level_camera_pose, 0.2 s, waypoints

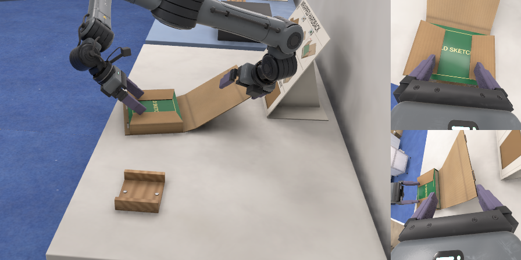R 147 595 1235, -36 64 67, 92 36 15, 94. L -144 675 1291, 70 70 11, 15 0 -99, 94. Base. Camera 1577, 2 51 86, 100 -4 0
R537649559464564567592536515094 L464669573570570511515500401094 B500500500

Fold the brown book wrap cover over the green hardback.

R534644558460562567590542515094 L464670573570570511516500401094
